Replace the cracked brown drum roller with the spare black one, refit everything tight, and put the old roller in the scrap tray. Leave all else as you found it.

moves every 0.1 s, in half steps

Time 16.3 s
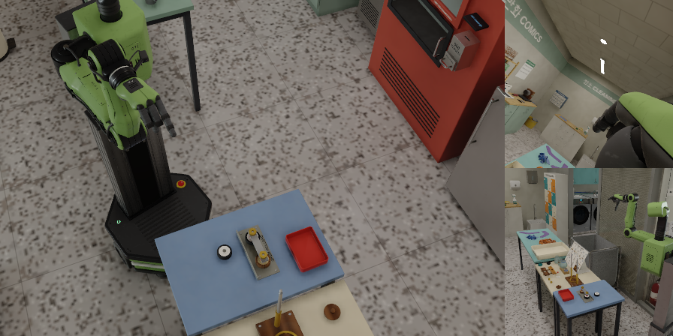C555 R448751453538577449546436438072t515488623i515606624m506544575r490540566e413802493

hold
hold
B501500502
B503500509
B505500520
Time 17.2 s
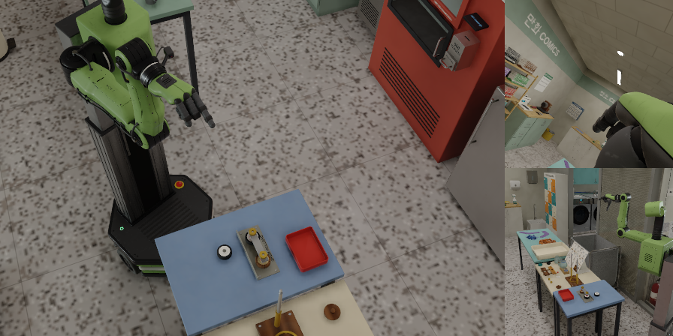C555 R472751459546577455554436446072t515488623i515606624m506544575r490540566e429802494

R504500501 B518501566
B520501572
B521502577
B522502581
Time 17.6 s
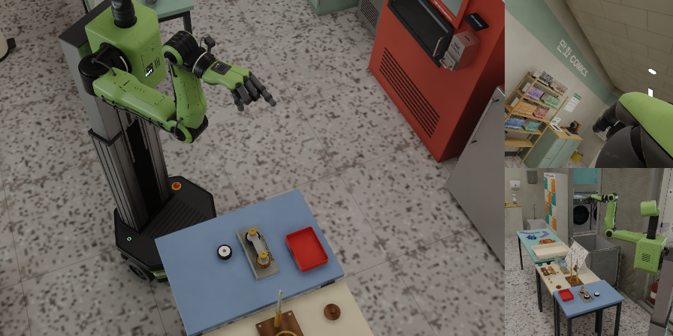C555 R502751471553577464563436456072t515488623i515606624m506544575r490540566e455802499

R503500503 B523502583
B524502583
B523502583
R500498502500500500500 B522502581
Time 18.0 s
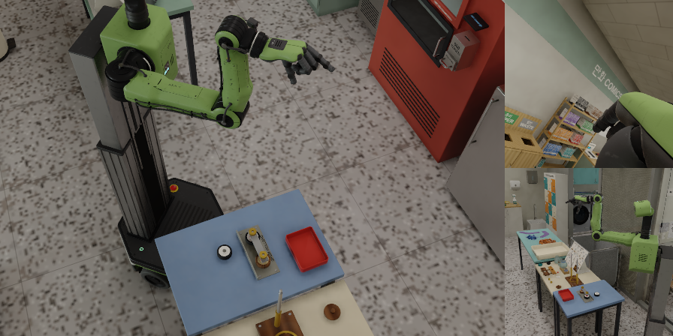C555 R537751496560577478572436473072t515488623i515606624m506544575r490540566e485802512

B521502578
B521502573
B519501567
B517501560
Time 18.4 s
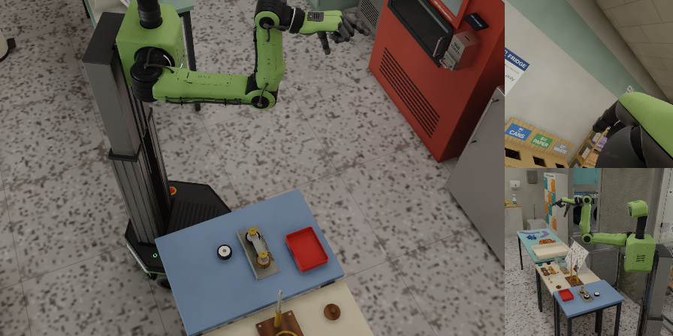C555 R564751528564577492576436491072t515488623i515606624m506544575r490540566e507801529

R498500500 B514501552
B512501544
R496498499 B509501534
B506501523
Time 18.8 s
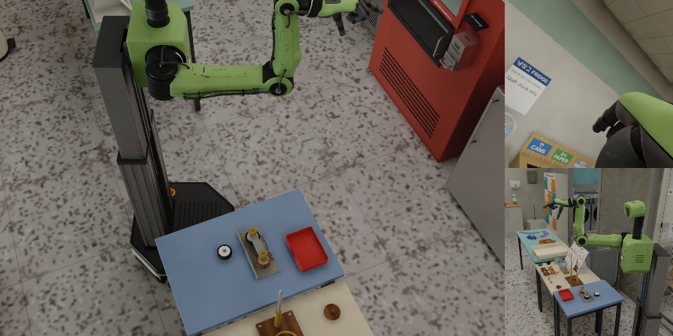C555 R574751546564577500577436500072t515488623i515606624m506544575r490540566e519801541

R497498497 B503500512
R495498495
hold
R496500499500500500500
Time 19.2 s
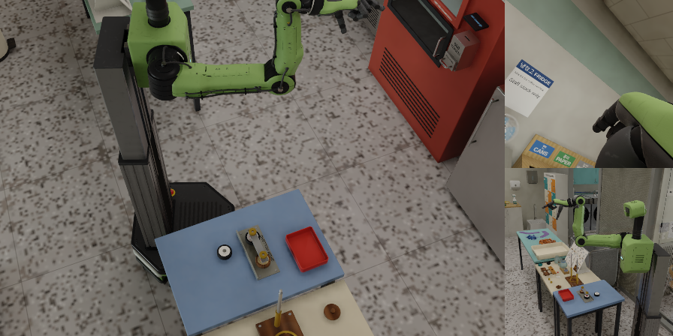C555 R575751547564577501577436500072t515488623i515606624m506544575r490540566e521801543

R500500502
hold
hold
hold
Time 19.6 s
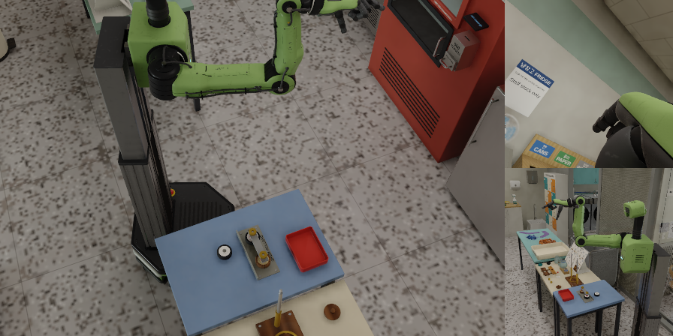C555 R575751548564577501577436500072t515488623i515606624m506544575r490540566e521801543

hold
R499526494500500502500t500504501i500496501
R500554490497502503500t500512501i500489501
R502576484497502505500i500488501
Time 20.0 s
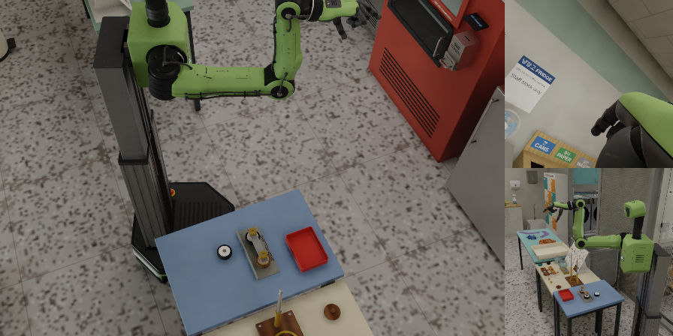C555 R574758546563578499578437501060t515496624i515597625m506544575r490540566e521806543

R500584482496504507500t500513500i500487500
R496596481496504509500t500512500i500487500
R492604480494504509500t500513500i500487500
R488606479494504509500t500513500i500488500
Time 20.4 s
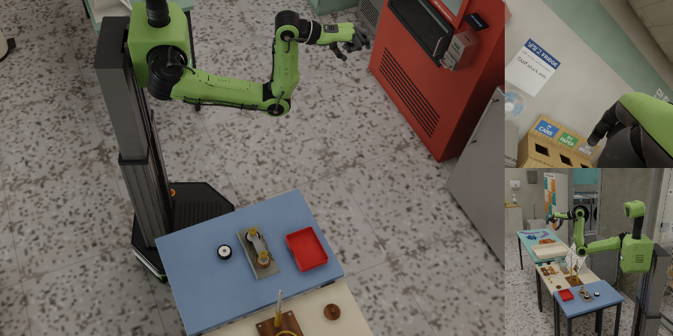C555 R573776542559581496581441500039t515509624i516583625m506544575r490540566e518823540

R486606479494504509500t500513499i500488499m500500498r500500499
R484606480493504511500t500501500i500498500m500500499r500499500
R480608479493504511500t500501500i499500500r500499500
R478606479493504511500t501514498i501485497m500500499r500500499
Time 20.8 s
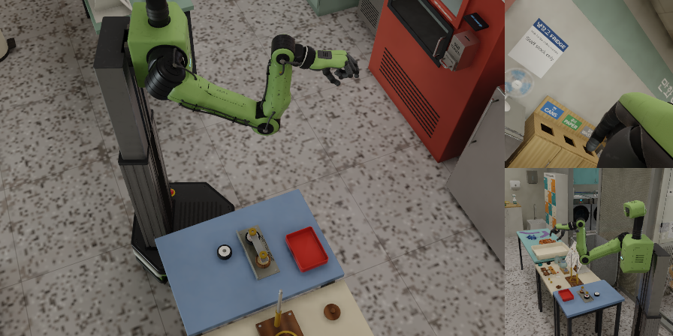C555 R570798538553584490584446501028t515517624i515575625m506544573r490540566e511841536

R476604478493504511500t500502500i500500501m500500501r500501500
R474602478493504511500i500503501
R470604477493504511500r500500501
R468604479493504513500
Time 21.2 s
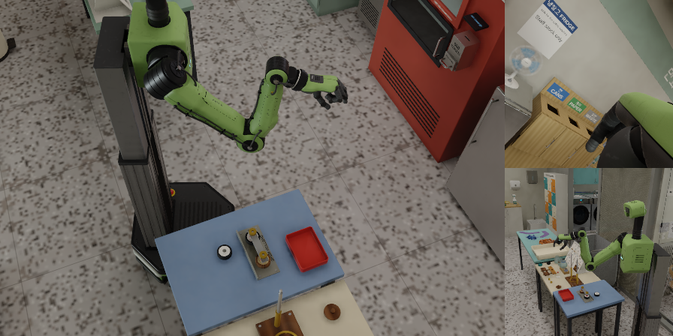C555 R563823532546587484589454500025t515519624i515574626m506544574r490540566e500858531

R468602479493504513500
R466600478493504513500
R464602476493504513500
R464600476491502512500
